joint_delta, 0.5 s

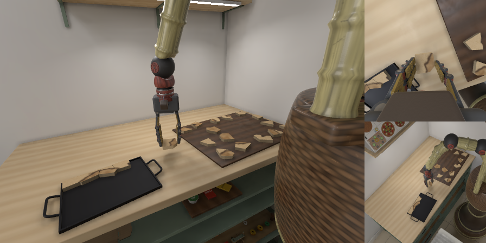R joints -51 35 34 86 -2 24 51, 387 439 72, 1 -1 -100, 3 -100 1, 57. Torso joints 410. Base. Camera -232 392 385, 93 -1 -36, -3 -100 -5

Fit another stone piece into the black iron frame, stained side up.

R371558464420518556509494 B500500500
